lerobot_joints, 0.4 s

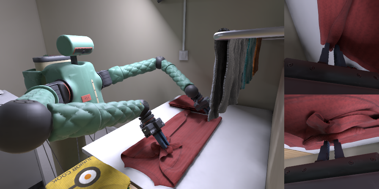R joints 103 44 -111 131 47 -87 109, 695 -154 844, 65 -19 -73, 29 96 0, 13. L joints 108 51 -120 106 53 -51 141, 897 298 829, 67 0 -74, -69 38 -62, 14. Torso joints 505. Base. Camera 861 -779 1285, -38 88 -29, 92 39 -4
{"right_j1.pos": 102.9, "right_j2.pos": 43.8, "right_j3.pos": -111.3, "right_j4.pos": 131.1, "right_j5.pos": 46.7, "right_j6.pos": -86.9, "right_j7.pos": 109.5, "right_grip.pos": 12, "left_j1.pos": 107.6, "left_j2.pos": 51.2, "left_j3.pos": -120.2, "left_j4.pos": 106.4, "left_j5.pos": 52.9, "left_j6.pos": -50.7, "left_j7.pos": 141.3, "left_grip.pos": 13, "t1.pos": 505.1, "forward.pos": 0.0, "left.pos": 0.0, "turn_left.pos": 0.0}

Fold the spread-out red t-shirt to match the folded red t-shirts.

{"right_j1.pos": 103.0, "right_j2.pos": 43.7, "right_j3.pos": -111.3, "right_j4.pos": 131.3, "right_j5.pos": 46.9, "right_j6.pos": -87.1, "right_j7.pos": 109.6, "right_grip.pos": 30, "left_j1.pos": 108.1, "left_j2.pos": 51.6, "left_j3.pos": -120.7, "left_j4.pos": 107.2, "left_j5.pos": 52.8, "left_j6.pos": -50.8, "left_j7.pos": 141.6, "left_grip.pos": 22, "t1.pos": 506.3, "forward.pos": 0.1, "left.pos": 0.0, "turn_left.pos": 0.0}
